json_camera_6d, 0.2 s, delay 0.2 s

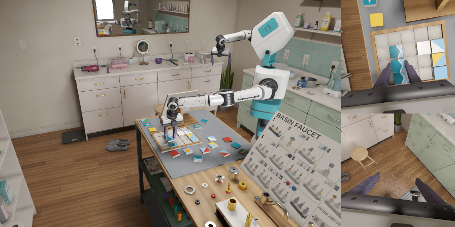R 430 -421 1994, 18 57 80, 93 18 -33, 128. L -5 152 1490, -8 81 59, 92 -17 35, 46. Base. Camera 850, 1 -89 -45
{"right": {"position": [0.430, -0.421, 1.994], "rotation": [0.332, -0.804, 0.493, 0.926, 0.178, -0.334], "gripper": 0.128}, "left": {"position": [-0.005, 0.152, 1.490], "rotation": [-0.379, -0.567, 0.731, 0.922, -0.165, 0.350], "gripper": 0.046}, "base": [0.000, 0.000, 0.000]}

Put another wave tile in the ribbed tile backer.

{"right": {"position": [0.430, -0.421, 1.994], "rotation": [0.332, -0.804, 0.493, 0.926, 0.177, -0.334], "gripper": 0.128}, "left": {"position": [-0.006, 0.158, 1.494], "rotation": [-0.381, -0.566, 0.731, 0.921, -0.167, 0.351], "gripper": 0.036}, "base": [0.000, 0.000, 0.000]}
